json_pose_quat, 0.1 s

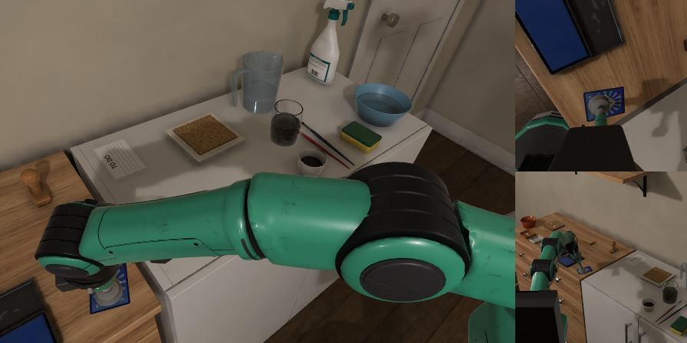R 703 -103 842, 17 -23 -96, 40 -87 28, 0. Camera 474 158 1431, 0 -72 -70, -99 -9 9
{"arm": {"position": [0.703, -0.103, 0.842], "rotation": [0.131, 0.966, 0.214, 0.059], "gripper": 0.000}}

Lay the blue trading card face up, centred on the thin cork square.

{"arm": {"position": [0.701, -0.100, 0.853], "rotation": [0.135, 0.966, 0.214, 0.060]}}
